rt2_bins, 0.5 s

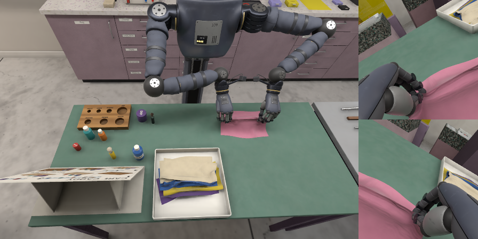R 417 100 62, 9 19 -98, 100 -1 9, 0, tips 16 47 121, 18 58 125, 4 56 124, -12 51 120, -27 54 109. L 423 264 61, 8 -19 -98, -100 1 -8, 0, tips 14 -49 121, 23 -56 126, 3 -57 125, -12 -52 119, -27 -52 109. Base. Camera 978 -198 826, -59 6 -80, 6 100 3

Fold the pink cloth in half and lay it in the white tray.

0 128 128 130 128 128 128 255 128 129 128 128 127 128 128 127 128 128 127 128 128 127 128 128 128 130 128 128 128 255 128 128 128 128 128 128 128 128 128 128 128 128 128 128 128 128 128 128
